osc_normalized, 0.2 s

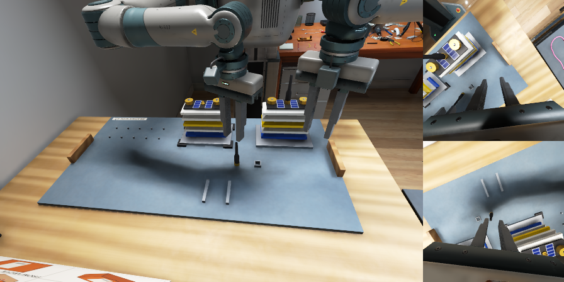R 596 -58 984, 0 0 -100, -49 -87 0, 29. L 609 142 1014, 1 0 -100, 52 86 1, 37. Base. Camera 1049 -15 1344, -75 -17 -64, -15 98 -9

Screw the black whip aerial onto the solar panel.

[0.009, 0.024, -0.015, 0.000, 0.000, 0.000, 0.55, 0.000, 0.000, 0.000, 0.000, 0.000, 0.000, 0.42, 0.000, 0.000, 0.000]
